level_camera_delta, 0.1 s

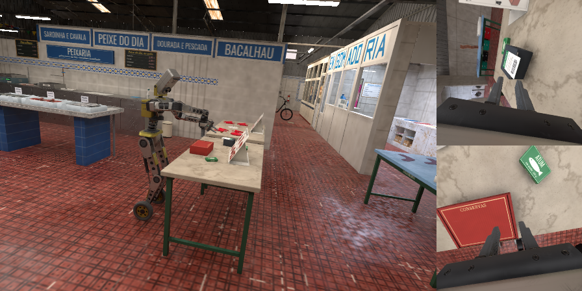R -92 515 2212, 0 100 0, -17 0 -98, 40. L 35 570 2725, 87 42 -25, -41 91 11, 26. Base. Camera 711, 3 26 96, 99 -10 0

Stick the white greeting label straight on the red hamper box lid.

R500500500 L500500500 B500500485
